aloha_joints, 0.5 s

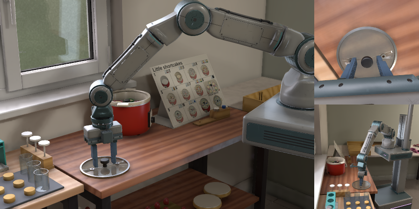R joints -40 66 -1 69 1 45 70, 547 405 705, 0 -1 -100, -51 -86 1, 49. Torso joints 483. Base. Camera -368 1485 1343, 53 -79 -31, -83 -55 -1
[-0.706, 1.157, -0.020, 1.210, 0.019, 0.783, 1.220, 0.45, 0.483, 0.000, 0.000, 0.000]

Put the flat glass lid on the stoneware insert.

[-0.706, 1.160, -0.020, 1.207, 0.019, 0.782, 1.220, 0.08, 0.483, 0.000, 0.000, 0.000]
